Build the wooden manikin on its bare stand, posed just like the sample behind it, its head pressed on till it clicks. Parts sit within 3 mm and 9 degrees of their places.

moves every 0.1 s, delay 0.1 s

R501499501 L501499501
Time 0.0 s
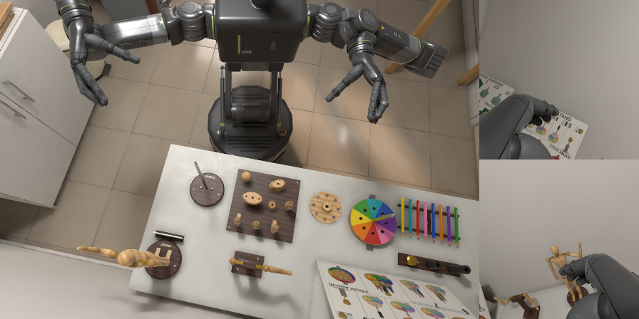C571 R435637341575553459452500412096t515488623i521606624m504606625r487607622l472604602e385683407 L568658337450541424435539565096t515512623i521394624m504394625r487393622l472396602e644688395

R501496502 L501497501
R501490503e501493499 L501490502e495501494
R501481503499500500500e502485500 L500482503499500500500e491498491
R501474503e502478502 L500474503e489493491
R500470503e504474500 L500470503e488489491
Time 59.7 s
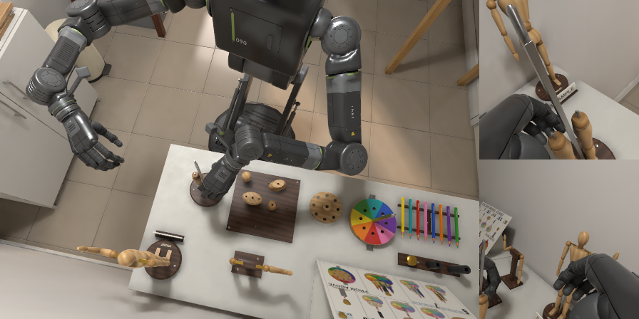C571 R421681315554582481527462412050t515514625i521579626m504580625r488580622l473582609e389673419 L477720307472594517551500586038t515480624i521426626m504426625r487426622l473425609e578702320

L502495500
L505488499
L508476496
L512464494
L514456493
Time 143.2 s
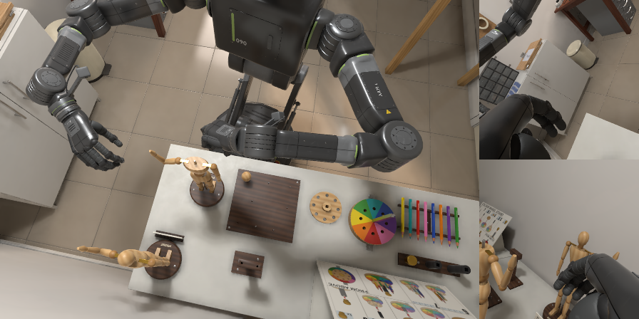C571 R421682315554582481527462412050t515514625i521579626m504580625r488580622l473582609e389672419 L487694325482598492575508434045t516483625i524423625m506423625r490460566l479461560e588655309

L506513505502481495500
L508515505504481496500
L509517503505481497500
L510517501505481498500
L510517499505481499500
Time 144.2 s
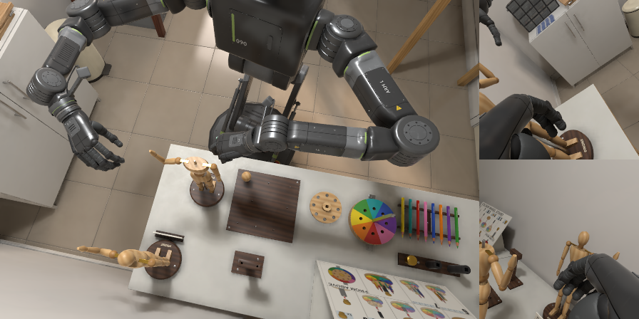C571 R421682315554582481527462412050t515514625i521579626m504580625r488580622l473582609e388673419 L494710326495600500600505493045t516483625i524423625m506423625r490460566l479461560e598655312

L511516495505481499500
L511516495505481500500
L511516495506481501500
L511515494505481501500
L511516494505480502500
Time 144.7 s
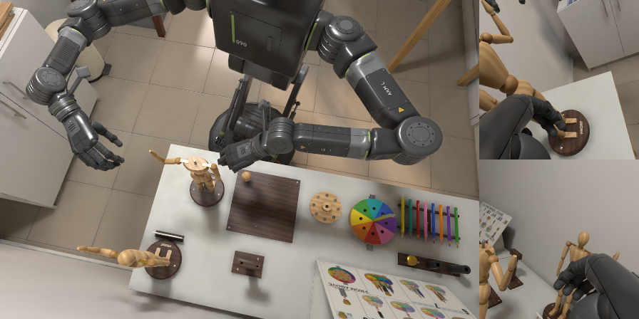C571 R421681315554582481527462412050t515514625i521579626m504580625r488580622l473582609e388673419 L499717323495600508597503524045t516483625i524423625m506423625r490460566l479461560e603659314

L510515495505481502500
L511515495505481502500
L511515495505481502500
L511515495505481502500
L510515496505481502500e507510506
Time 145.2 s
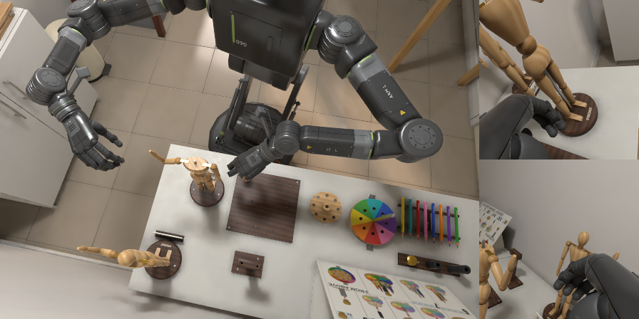C571 R421681315554582481527462412050t515514625i521579626m504580625r488580622l473582609e388673419 L504725320488598514584502555045t516483625i524423625m506423625r490460566l479461560e608666317

L509515496504482502500e505509505
L508516497503485502500
L507519498503490501500
L505519499
L502515500
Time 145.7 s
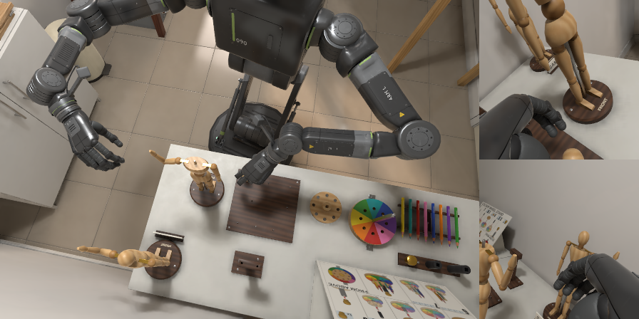C571 R421682315554582481527462412050t515514625i521579626m504580625r488580622l473582609e389672419 L507733318481597517566500575045t516483625i524423625m506423625r490460566l479461560e611671320

hold
L500501501
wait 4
L500499500
hold
hold
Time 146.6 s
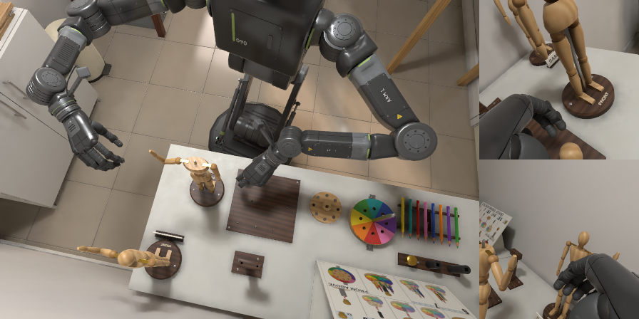C571 R421681315554582481527462412050t515514625i521579626m504580625r488580622l473582609e389672419 L508737318481597517566500575045t516483625i524423625m506423625r490460566l479461560e611673320

L500499501
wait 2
L501505501
L500511501499500501500
L500514500
L500513500
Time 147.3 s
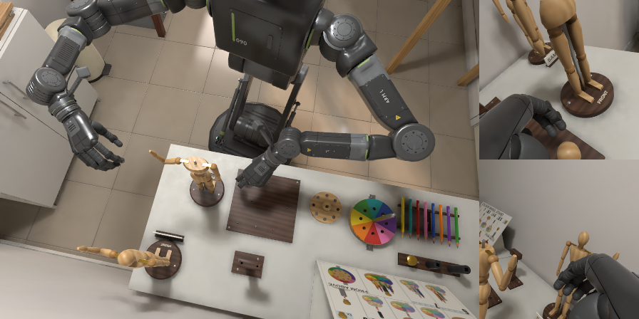C571 R421681315554582481527462412050t515514625i521579626m504580625r488580622l473582609e389672419 L507740318480597517566500575045t516483625i524423625m506423625r490460566l479461560e610675320

L501512500
L501511501
hold
L501502501
hold
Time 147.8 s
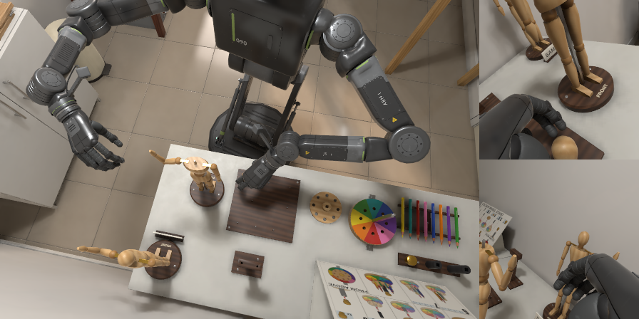C571 R421681315554582481527462412050t515514625i521579626m504580625r488580622l473582609e389672419 L507745318480597517566501575045t516483625i524423625m506423625r490460566l479461560e610678321

Lt499496500i500502501m500503500
Lt499491500i500508501m500509500
Lt500488500i500512500m500512500
Lt500497500i500502500m500501500
Lt501493499i500503499m500502499r500500499l500500499
Lt501490497i499503499m500504498r500500497l500500497
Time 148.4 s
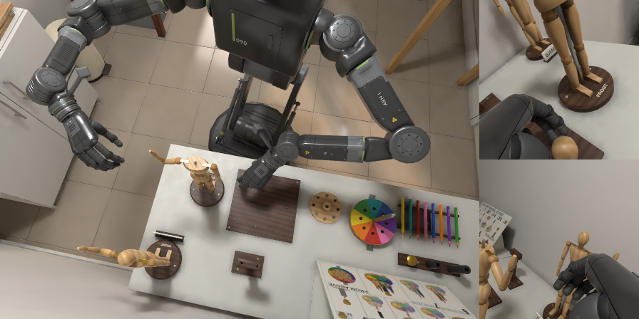C571 R421681315554582481527462412050t515514625i521579626m504580625r488580622l473582609e389672419 L507745318480597516566501575029t515475625i524432626m506431626r490460566l479461560e610678321

Lt501489497m500506498l501500497
Lt500490497i499505499m500507498r500500497
Lr500500497l501499497
L500495501
L500492501r500500497
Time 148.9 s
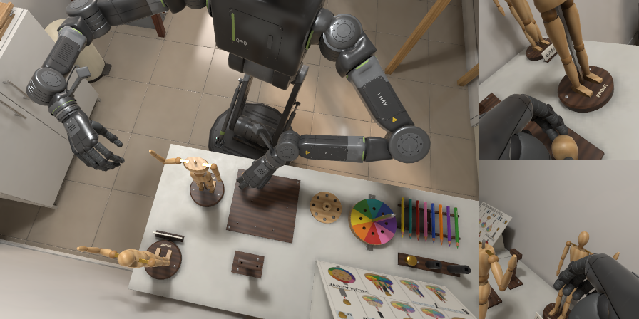C571 R421681315554582481527462412050t515514625i521579626m504580625r488580622l473582609e389672419 L507745318480597516566501575026t515473624i523432625m506431625r490460562l479461556e610678321

L500489500t500490498r500500497l500500498
L501490500
L501492500r500499497l500500498
hold
hold
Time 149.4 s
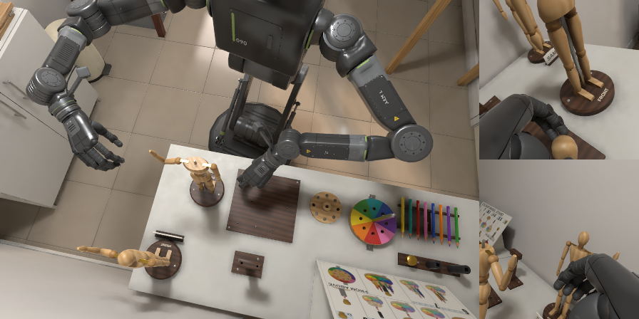C571 R421681315554582481527462412050t515514625i521579626m504580625r488580622l473582609e389672419 L507741318480597516566501575026t515473624i523432625m506431625r490460558l479460553e610676320

Lr499499499l500499499
hold
L500494501
L500486501r500498499l500499499
L500471501e500482497
L501457500e503477498
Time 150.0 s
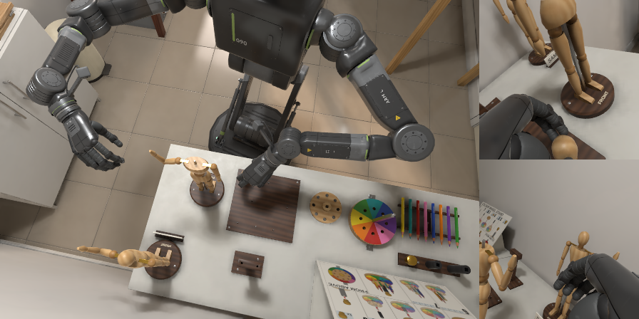C571 R421681315554582481527462412050t515514625i521579626m504580625r488580622l473582609e389672419 L507738318480597516566501575026t515473624i523432625m506431625r490458556l478459551e610675320

L501445501e504473499
L501440501e504473500
L500437501e501470499
L499437500e500471499
L494438499e493472496
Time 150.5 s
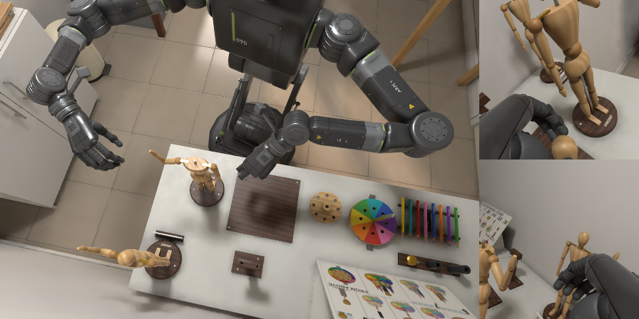C571 R421681315554582481527462412050t515514625i521579626m504580625r488580622l473582609e389672419 L507712318480597516565501576026t515473624i523432625m506431625r490457556l478458551e612663320

Re500500499 L488439498e485472492
Re500502498 L479443496e475473488
L471446493e466473486
L464450492500499500500e459473485
L460453491
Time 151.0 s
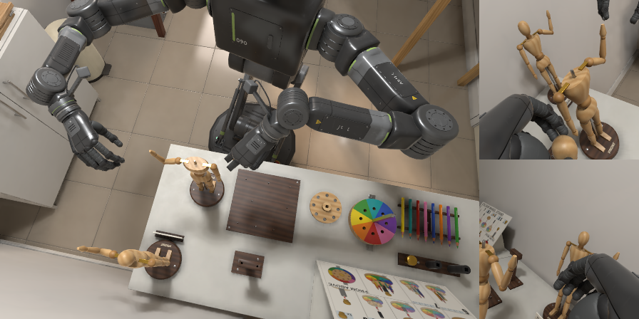C571 R421681315554582481527462412050t515514625i521579626m504580625r488580622l473582609e389673419 L498684316480597516566501575026t515473624i523432625m506431625r490457556l478458551e604650316

L459455491
L459455490
L463462491
L468472492
L477488493
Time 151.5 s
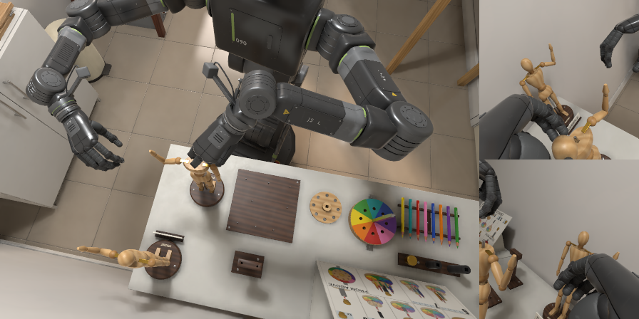C571 R421681315554582481527462412050t515514625i521579626m504580625r488580622l473582609e389673419 L479664311481597517565500576026t515473624i523432625m506431625r490457556l478458551e583638311

L487500495
L495506497
L500505499
hold
hold
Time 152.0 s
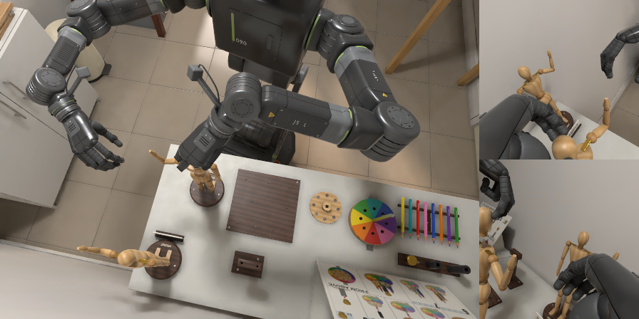C571 R421681315554582481527462412050t515514625i521579626m504580625r488580622l473582609e389673419 L473664309480597516565501576026t515473624i523432625m506431625r490457556l478458551e576637310

hold
L501502500
L500504499e500500500
L500504499e500500500
L501502499e500500500
L501502500e500500500
